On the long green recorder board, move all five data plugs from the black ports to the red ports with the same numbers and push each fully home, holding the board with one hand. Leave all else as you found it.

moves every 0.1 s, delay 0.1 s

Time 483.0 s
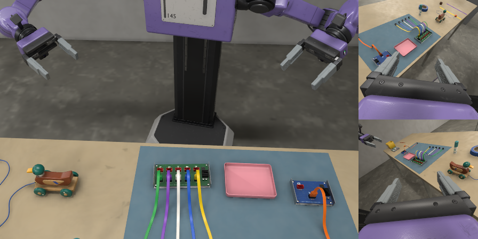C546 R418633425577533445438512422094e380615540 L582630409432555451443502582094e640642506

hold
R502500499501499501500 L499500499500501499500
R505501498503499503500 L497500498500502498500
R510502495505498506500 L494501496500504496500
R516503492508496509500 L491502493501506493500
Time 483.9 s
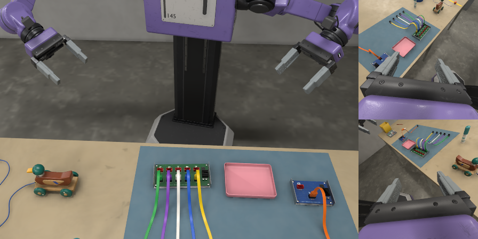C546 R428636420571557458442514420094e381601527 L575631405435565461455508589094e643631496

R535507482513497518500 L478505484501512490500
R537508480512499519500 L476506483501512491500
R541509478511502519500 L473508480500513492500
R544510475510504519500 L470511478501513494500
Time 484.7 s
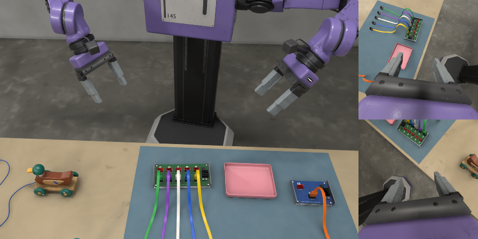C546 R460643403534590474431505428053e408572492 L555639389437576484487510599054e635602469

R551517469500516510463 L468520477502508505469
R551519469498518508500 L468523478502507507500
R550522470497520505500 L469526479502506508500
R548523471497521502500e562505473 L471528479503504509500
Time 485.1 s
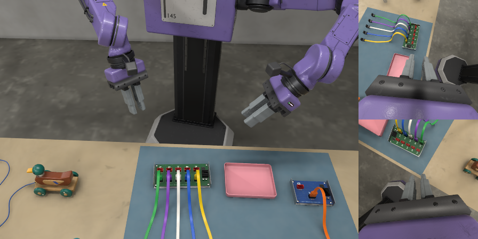C546 R479650392517593468417496444016e431570479 L543647381431572493496506600023e625599456

R544525473496522500500 L473530481503503509500
R540526475496522499500 L475532482503502510500
R536527478496523497500 L476534484503500510500
R531528480497523496500 L479536484503499511500
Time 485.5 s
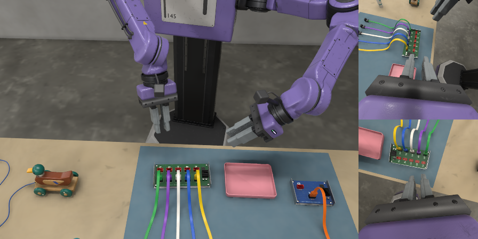C546 R494660383508592461405495469016e452575471 L534658374423564499500501600023e616605447

R526526484498521496500e533525487 L482534486503498510500
R520523487498518497500e523525488 L486531489503498509500
R513518491498513497500e513520491 L490524493502498507500e492524494
R508512495498509498500e506514494 L494516496501498505500e496520498
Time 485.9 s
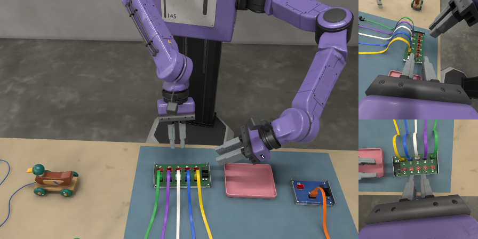C546 R502669378502591459400499492016e462584467 L528670370417555500498497600023e610614442

R504506497499505499500 L498509498e499513499
hold
hold
hold
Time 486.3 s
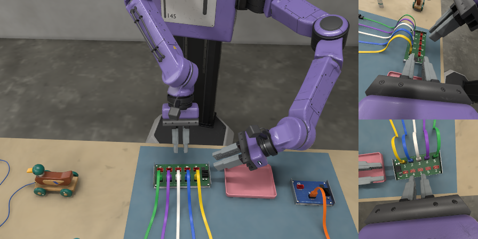C546 R504671378501591458400500496016e463586466 L527672369415553499497497600023e609617441

hold
hold
R499500500
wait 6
R496509496500501500500 L485506503
R494518493e494517492 L471512506
R494517493 L461517506e483514492
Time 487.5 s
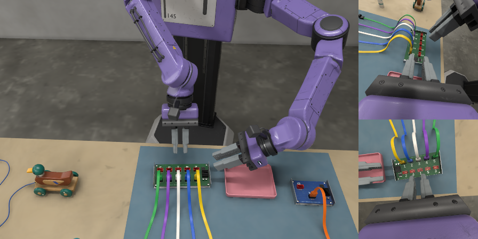C546 R503672377501591458400500497016e462588464 L525673370415553499497497600023e608618440

R496509496 L463518502e482517493
L472517501e483515493
L483514501
L492514501
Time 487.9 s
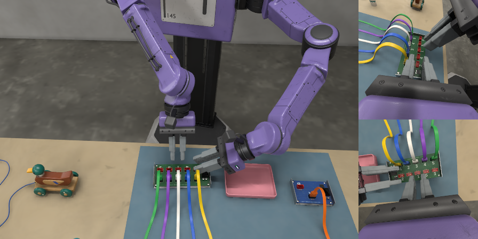C546 R502676375501591458400500497016e461591463 L512680371415553499497497600023e601623438

L497514500
L499514500
L500515500
L501515500
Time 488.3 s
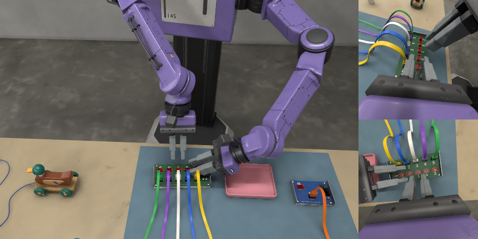C546 R502675376501591458400500497016e461591463 L511682371415552498497498600023e600625438

L501515500
hold
hold
hold
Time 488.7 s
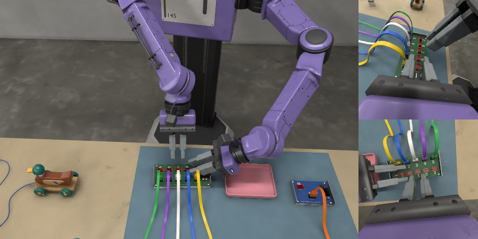C546 R502675376501591458400500497016e461591463 L511682371414551498497499600023e600626438

hold
hold
R500503496
R501503495
R501504495
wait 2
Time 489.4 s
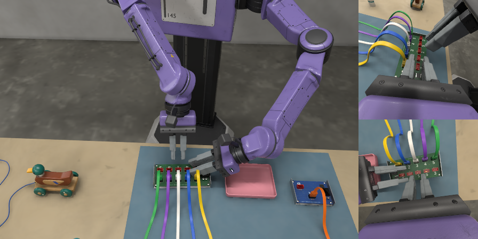C546 R502676375501591458400500497016e461592463 L511682371414551498497499600023e600626438

hold
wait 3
R500501482494500500500e500509496
R500501467489500499500
R500501459
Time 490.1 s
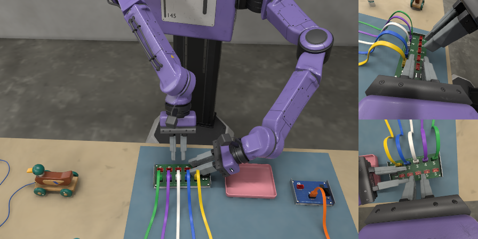C546 R502675372501589454400500497016e461595462 L511682371414551498497499600023e600626438

R500502463495500500500
R500502472
R501502481
R500503489
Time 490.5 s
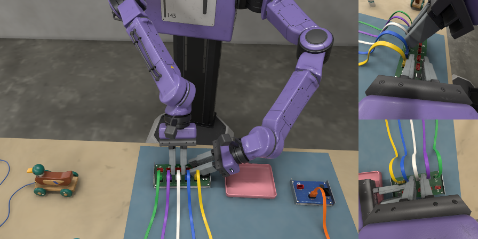C546 R502675361501586449400500497016e466606460 L511682371414551498497499600023e600626438

R500504494
hold
R500504497
R500504497
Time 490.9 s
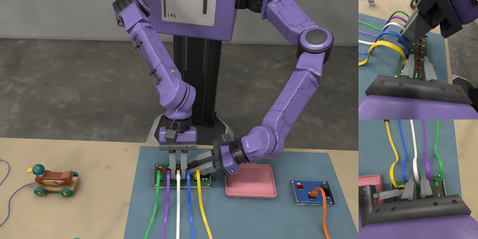C546 R502676360501585448400500497016e466608460 L511682371414551498497499600023e600626438

hold
hold
R500503498
R500503498501500500497
hold
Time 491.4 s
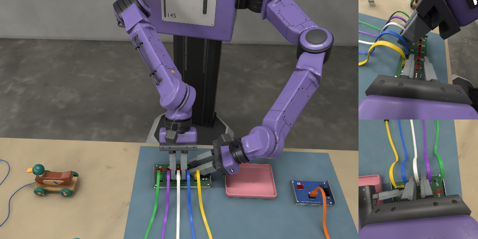C546 R502676360501585448400500497016e466608460 L511682371414551498497499600023e600626438

R500504498
hold
R500504497
hold
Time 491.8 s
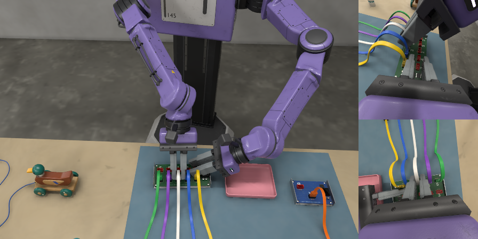C546 R502677360501586449400500497013e467609460 L511682371414551498497499600023e600626438

hold
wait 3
R500504498
hold
hold
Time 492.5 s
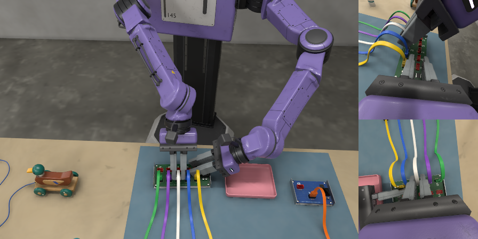C546 R502677360501586448400500497013e467609460 L511682371414551498497499600023e600626438

hold
R500504498500500499486
hold
hold
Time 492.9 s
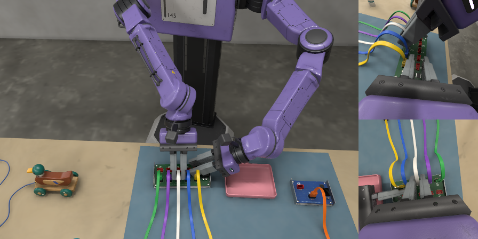C546 R502677360502585448400500497010e466608460 L511682371414551498497499600023e600626438

hold
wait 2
R499501498
R499498498
R499494498
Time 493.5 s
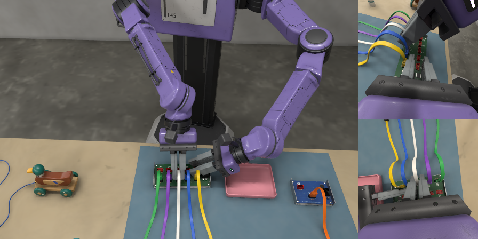C546 R502677360502585448400500497010e466608460 L511682371414551498497499600023e600626438

R499491498
R499490498
hold
hold
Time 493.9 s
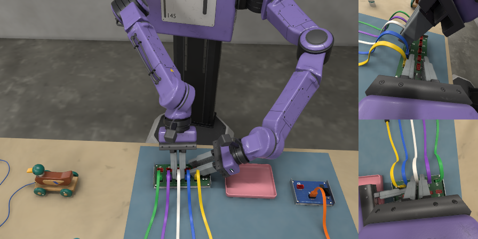C546 R502673360502585448400500497010e465606460 L511682371414551498497499600023e600626438

hold
hold
hold
R500502505 L501507501
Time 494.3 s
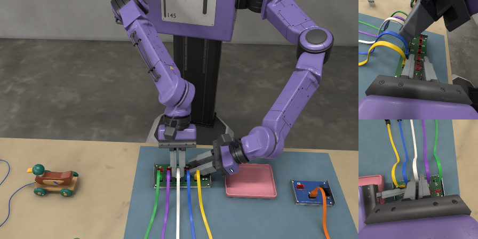C546 R502674360502585448400500497010e465606460 L511682371414551498497499600023e600626438

R500502513 L502498500
R497501518 L504492500
R494500520 L508487500
R486499516 L517487502
